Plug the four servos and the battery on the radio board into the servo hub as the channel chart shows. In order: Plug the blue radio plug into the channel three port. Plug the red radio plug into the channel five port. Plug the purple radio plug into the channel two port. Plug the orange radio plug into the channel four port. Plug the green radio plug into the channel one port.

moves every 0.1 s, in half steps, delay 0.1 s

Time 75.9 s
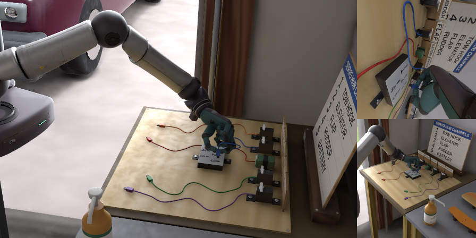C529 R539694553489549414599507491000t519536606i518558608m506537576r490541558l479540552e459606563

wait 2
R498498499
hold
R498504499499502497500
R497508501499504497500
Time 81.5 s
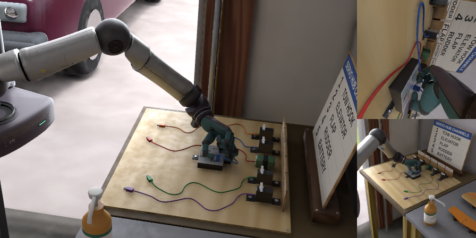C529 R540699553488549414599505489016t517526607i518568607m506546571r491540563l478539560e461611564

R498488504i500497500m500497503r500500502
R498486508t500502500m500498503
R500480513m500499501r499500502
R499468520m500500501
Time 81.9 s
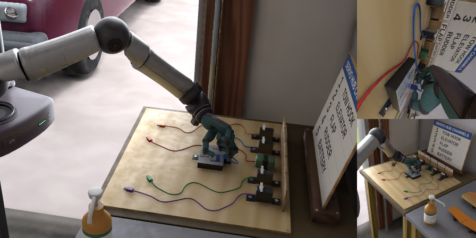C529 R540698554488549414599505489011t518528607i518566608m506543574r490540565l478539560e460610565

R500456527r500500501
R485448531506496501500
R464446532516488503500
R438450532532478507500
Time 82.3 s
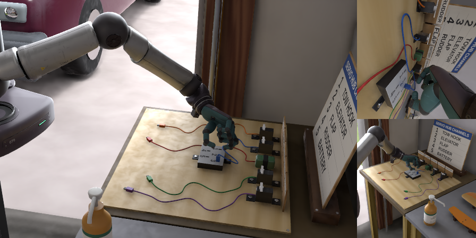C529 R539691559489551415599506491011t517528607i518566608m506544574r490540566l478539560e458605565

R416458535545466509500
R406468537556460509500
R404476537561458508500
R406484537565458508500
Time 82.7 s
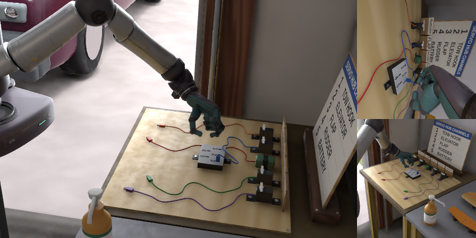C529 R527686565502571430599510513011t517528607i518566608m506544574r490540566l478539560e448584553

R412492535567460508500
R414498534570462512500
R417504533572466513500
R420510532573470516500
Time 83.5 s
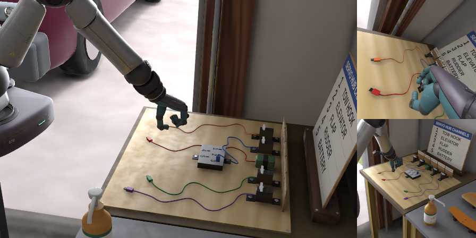C529 R500690579499600503587499550011t517528607i518566607m506544574r490540566l478539560e433570530

R423532529572490535500e524526474
R423538529566494537500e539544457
R429540527561496539500e546556447
R442544523546498534500e546560456
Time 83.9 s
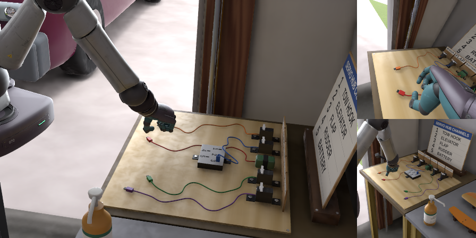C529 R490695584482592534585498552011t517528607i518566607m506544574r490540566l478539560e437575525

R462544515531500524500e543556467
R479536507
hold
R495510502501500503500
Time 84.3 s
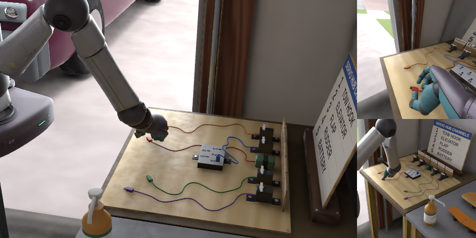C529 R485701587473585545585500552011t517528607i518566607m506544574r490540566l478539560e442582521

R496502500
hold
hold
R507514504
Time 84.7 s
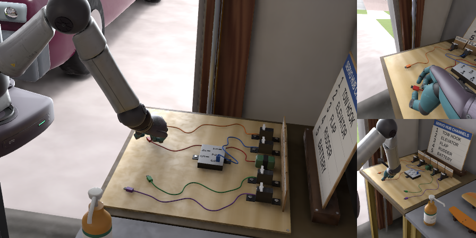C529 R485701587472585545585500552011t517528607i518566607m506544574r490540566l478539560e443582521

R516530508
R516542508
R509540504
R502528501
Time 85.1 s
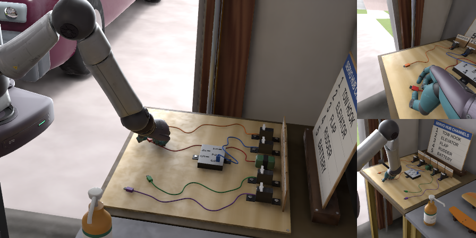C529 R487707588472585545585501552011t517528607i518566607m506544574r490540566l478539560e447587520

hold
hold
hold
hold
Rt499505500i500496500
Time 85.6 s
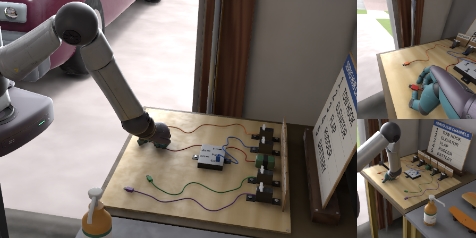C529 R487708588473585545585500552011t518528606i518565607m506544574r490540566l479539560e447589520

hold
Ri500496501
R496504500i500496501
Ri500496500
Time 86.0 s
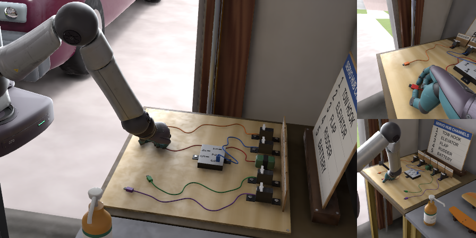C529 R487708588473585545585500552004t518533606i518560608m506544574r490540566l479539560e447589520

Rt499498500i500495500
Rt499496500i500496500
Rt500499500i500500501
Rt500508498i501494497m500500498r500500499l500500499
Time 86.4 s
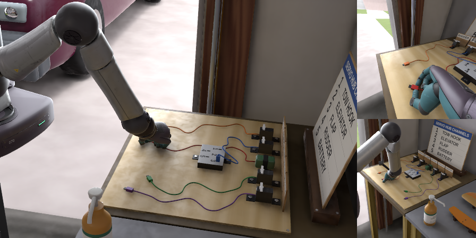C529 R487708588473585545586500552003t518532606i519557607m506544574r490540566l479539560e447589520

Rt502516493i503488492m500500497r500500497l500500497
Rt502521489i504483488m500500497l501500497
Ri504482488m500500497r500500497
Rt502520488m500500497r500500497l501501497
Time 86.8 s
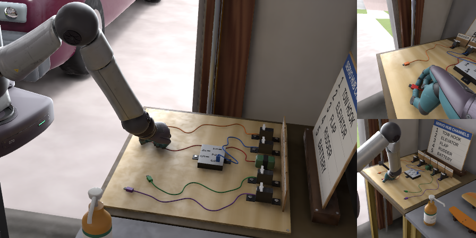C529 R487708588473585545585500552001t519534606i519557607m506544571r490540563l479539557e447589520

Rm500500497
Rt502520488m500500497r500500497l500500498
Ri504481488m500500497r500500497l500500498
hold
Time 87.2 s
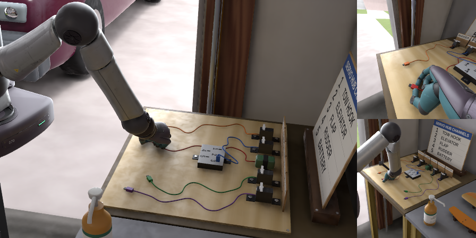C529 R487708588473585545585500552001t519535606i519557607m506544567r491540559l479540554e447589520

Rm500500497r499501498l500501498
hold
Rt501521487i504481487m499498505l500500498
Rm499499505
Rm500499505
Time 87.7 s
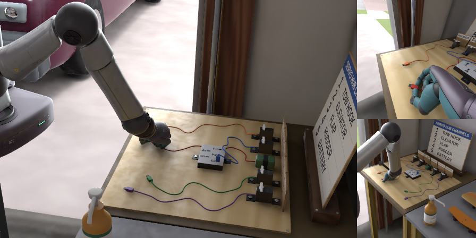C529 R487708588473585545585500552000t519535606i519557608m506542569r490541557l478540551e447589520

Rm500498504
hold
Rm500498504
Rm500498504
hold
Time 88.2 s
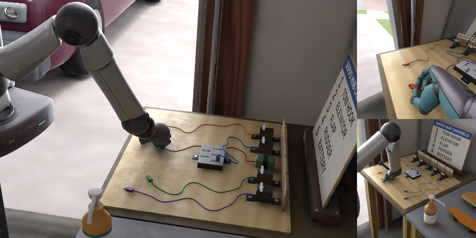C529 R487708588473585545585500552000t519535606i519557608m506539574r490541557l478540551e447589520

hold
hold
R496490500500500500500
R499472497499500497500
R512450490487502489500
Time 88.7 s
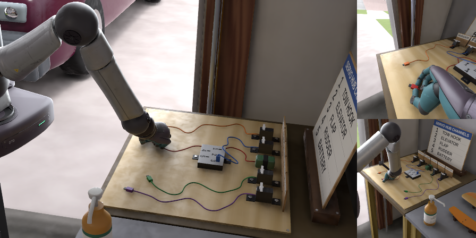C529 R488706588473585545586500552000t518535607i519557608m506538576r490541557l478540551e447588520

R528434480472504480500
R543432472455506474500
R553436470443510470500
R556444467434514470500
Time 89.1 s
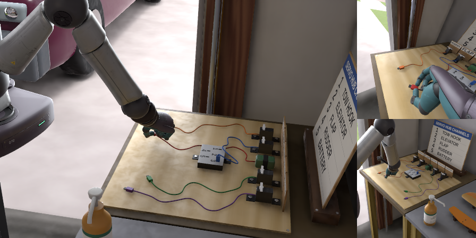C529 R495697583486596525587500549000t518535607i519557608m506538576r490541557l478540551e439577526

R559448466432518471500
R559454466430520475500e469460576
R559458466431524477500e484478568
R557466466430528484500
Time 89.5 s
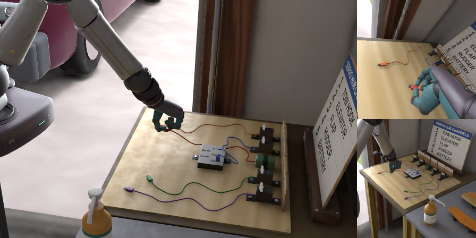C529 R504691578499600494592503540000t518535607i519557608m506538576r490541557l478540551e433569538

R557472466430530488500
R557478466429532490500
R559486466430534493500
R559494466430536493500
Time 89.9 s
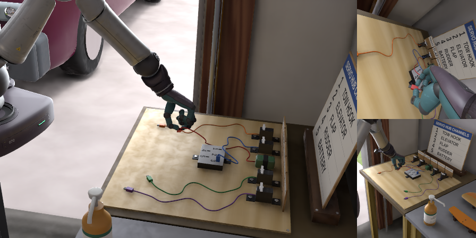C529 R514687570500589454598510519000t518535607i519557608m506538576r490541557l478540551e437572548

R561500466430536493500
R565508463430536493500
R570514461431534491500
R569524460437528492500
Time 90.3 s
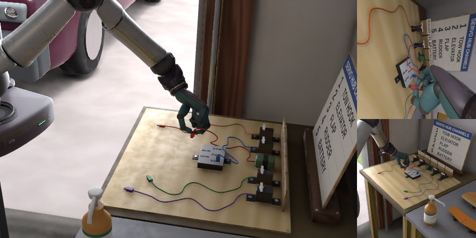C529 R523687564492570429600510499000t518535607i519557608m506538576r490541557l478540551e447585561

R562532464446522491500
R542540474463514493500
R523542485
R508532493
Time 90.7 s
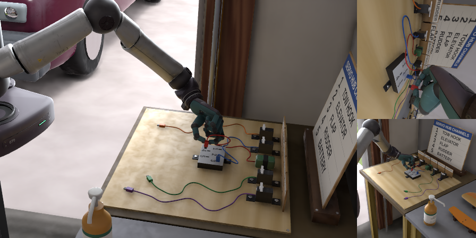C529 R531692559486552415599505487000t518535607i519557608m506538576r490541557l478540551e455601570

R500518496496500498500
hold
hold
hold
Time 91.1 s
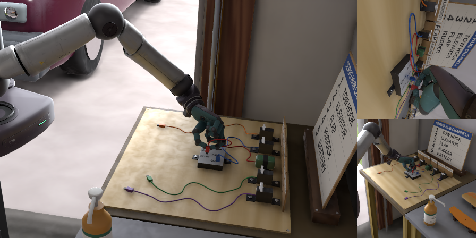C529 R532694558487550415599504487000t518535607i519557608m506538576r490541557l478540551e456603571

R498506504494498490500
R497512505489496481500
R497516505489496481500
R496514503
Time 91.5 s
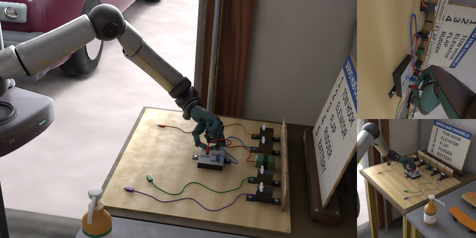C529 R532695559491548413599497488000t518535607i519557608m506538576r490541557l478540551e456605573

R498510499
R498508499
R498508499
hold
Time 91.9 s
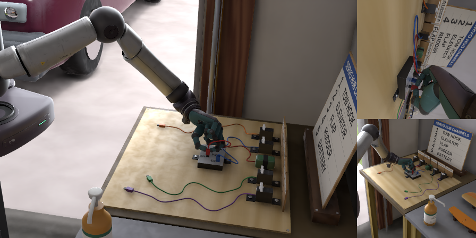C529 R532697559493547412599494489000t517535607i519557608m506538576r490541557l478540551e456607574

R496506498
hold
hold
Rm500501507
Rm500503510
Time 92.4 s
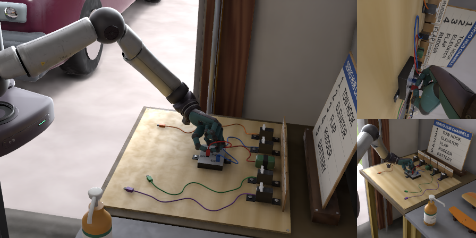C529 R532697559493547412599494489000t517535606i519558608m506538577r490541557l478540551e456607575

Rm500504510
Rm500505510
Rm499504508
Rm499503507
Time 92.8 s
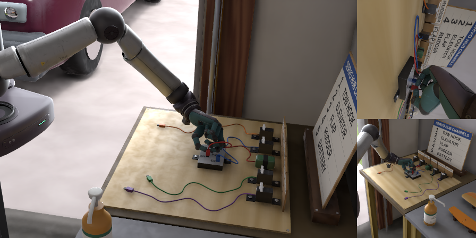C529 R532697559493547412599494489000t517535606i519558608m506543591r490541557l478540551e456607574

Rm500501506
Rm500500505
hold
hold
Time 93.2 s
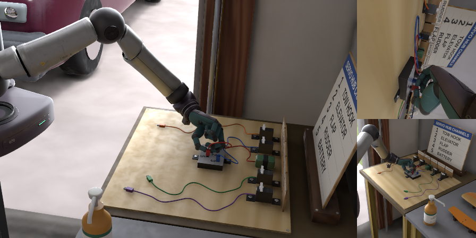C529 R532698559493547412599494489000t516536606i519558609m505544597r490541557l478540551e456607575

hold
Rm500494500
hold
Rm500495501
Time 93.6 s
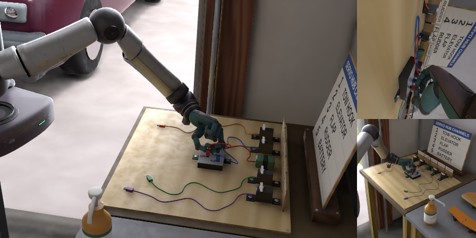C529 R532698559493547412599494489000t516535606i519557609m505540598r490541557l478540551e456607575

Rm500498503
R496502500
Rm500499504
hold
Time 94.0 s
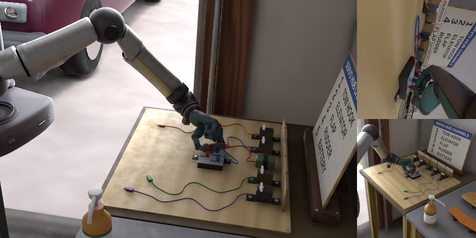C529 R532697559493547412599494489000t516535607i519557609m505538600r490541557l478540551e456607575

hold
hold
R496506498
R496512500
R496516500
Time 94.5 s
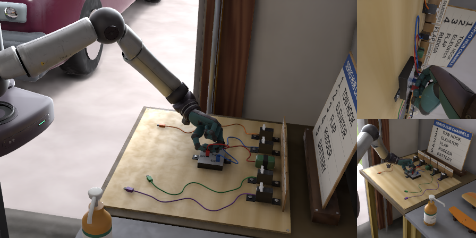C529 R532697559493547412599494489000t516535607i519557609m505538601r490541557l478540551e456607575

R496520500
R496520498m500501505
R495522497
R495522497
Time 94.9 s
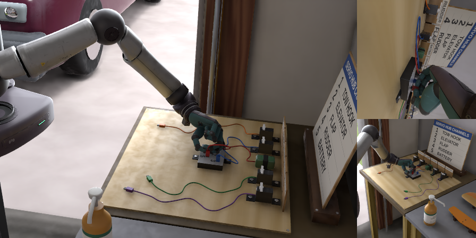C529 R532699559493546412599494489000t517535607i519557609m505538602r490541557l478540551e457609575

hold
Rm500501505
Rm500502505
hold
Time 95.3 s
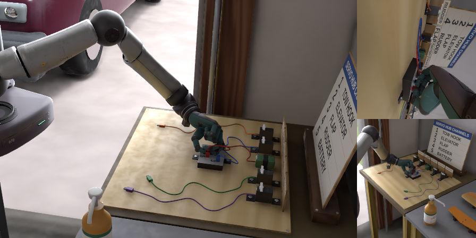C529 R532699560493546412599494489000t517535607i519557609m506537602r490541557l478540551e457609575

hold
R495506497t501493500i499508498m500505475r500499509l500499507
R498498499t500491500i498511498m500510468
R497494501t501490501i498512499
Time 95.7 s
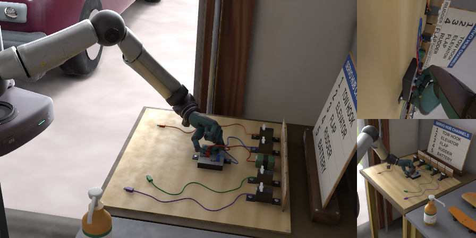C529 R532700560493547412599494489000t518534606i519559607m506539587r490540562l478539555e457610575

R499486502t500496500i499506501m500502495l501499502
R496488503t500501500i500499501m500499500l501500502
R498490504m500499501
R500484509m500499501
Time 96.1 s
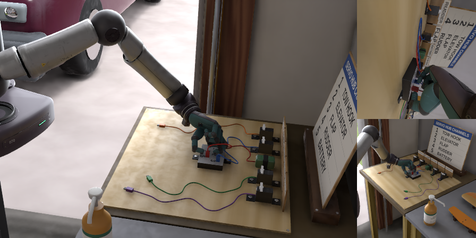C529 R532699560493547412599494489013t518527607i517567608m506544572r490540566l479539559e457609575

R500476513m500500501e492492512
R500462522m500500501
R499452524500498500500t500500499m500500501
R483448507505492504500
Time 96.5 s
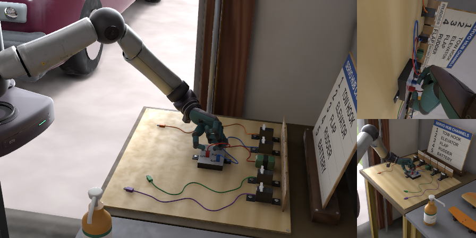C529 R533694563493547412599494489011t518529607i517566608m506544573r490540566l479539560e455606576

R463448480508484511500
R441456451521470517500
R427464435531456522500
R424474432542448523500
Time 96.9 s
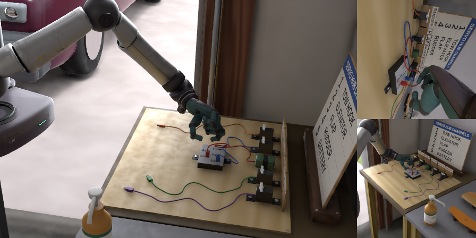C529 R528688560499551414600500499011t517528606i517566608m506544574r490540566l479539560e449590568

R426480437549446522500
R432486444554446522500
R438490450557448521500
R441494453559452525500
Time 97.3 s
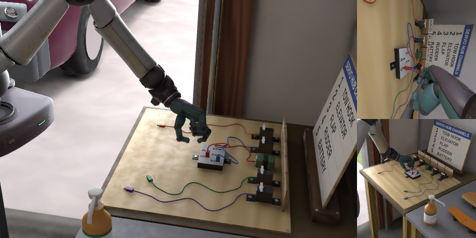C529 R519686551514572432595508529011t518528606i517566608m506544574r490540566l479539560e436572550

R444496455560454527500
R445498453560456532500
R446500451559456534500
R446502451558458535500e483502425
